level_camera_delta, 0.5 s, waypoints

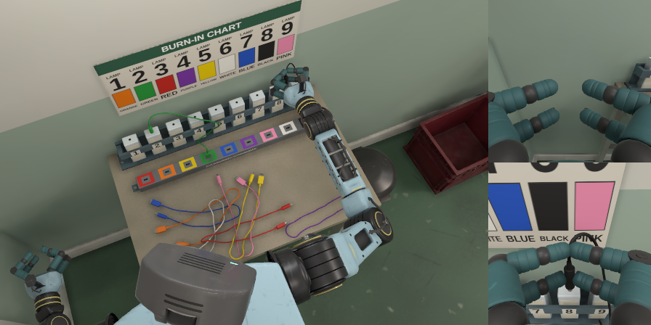R 104 1081 781, -38 17 91, 92 1 38, 0, tips 19 -6 108, 19 6 108, -19 11 108, -19 -11 108. L -554 1149 273, -37 9 93, 93 0 37, 22, tips 19 19 109, 19 -19 109, -19 -19 109, -19 19 109. Base. Camera 2125, -1 91 41, 100 1 0

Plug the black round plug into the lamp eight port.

R484555534515503504500t500505497i500492495m500493496r500507495 L500500500500500500499i500500500m500500500r500500500 B500500500
